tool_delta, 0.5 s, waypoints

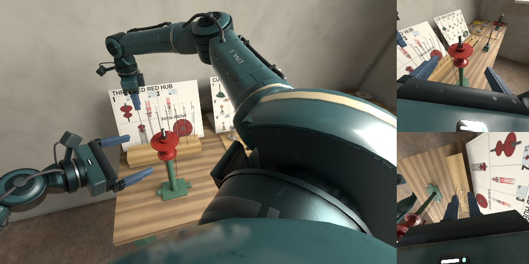R -231 365 545, 0 100 1, -25 -1 97, 22. L -163 345 285, 67 34 66, 63 21 -75, 110. Base. Head -55 43. Camera 659, 0 68 73, 100 0 0

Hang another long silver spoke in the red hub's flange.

R499500515500500500500 L500500500 B500500500 E500500
